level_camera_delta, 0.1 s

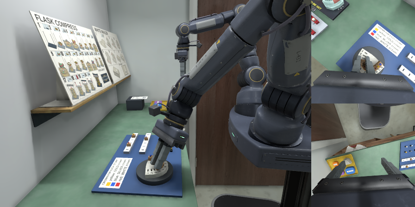R 151 109 1000, 0 100 0, -23 0 -97, 110. L -13 311 455, -44 86 -25, -49 0 87, 14. Camera 368, -1 27 96, 100 5 0

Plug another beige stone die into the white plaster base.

R500500500 L501508500501500499486
